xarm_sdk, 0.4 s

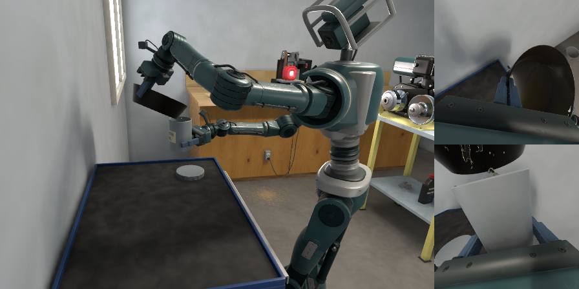R 566 246 73, 43 90 -12, 90 -43 1, 89. L 585 412 285, 61 10 -79, 1 -99 -12, 3. Camera -179 1167 483, 49 -80 -34, -85 -53 3
right.set_servo_cartesian([565.8, 245.8, 73.4, 174.3, -83.0, 70.3])
right.set_gripper_position(690)
left.set_servo_cartesian([585.1, 412.2, 284.9, -171.5, -37.2, -4.4])
left.set_gripper_position(21)

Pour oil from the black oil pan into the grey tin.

right.set_servo_cartesian([565.4, 245.6, 74.3, 173.7, -83.1, 70.8])
right.set_gripper_position(572)
left.set_servo_cartesian([583.3, 410.9, 286.7, -172.1, -37.3, -4.2])
left.set_gripper_position(0)
